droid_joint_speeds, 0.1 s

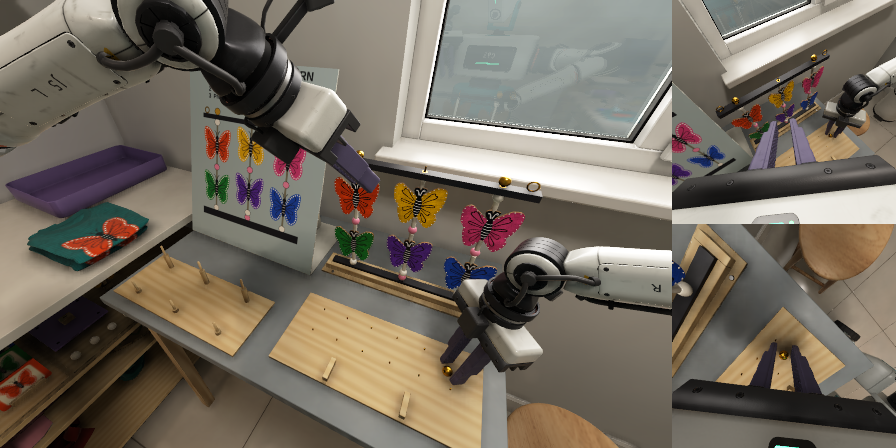R joints 100 32 -121 98 -75 57 123, 442 -120 742, -7 16 -99, -91 -42 0, 26. L joints 103 47 -71 118 -96 75 39, 496 80 1072, 56 -41 -72, -60 -80 0, 23. Torso joints 269. Base. Camera 154 23 1252, 77 21 -60, 26 -96 0

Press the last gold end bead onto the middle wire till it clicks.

[0.00, 0.00, 0.00, 0.00, 0.00, 0.00, 0.00, 1.00, 0.00, 0.00, 0.00, 0.00, 0.00, 0.00, 0.00, 0.82, 0.000, 0.000, 0.000, 0.00]
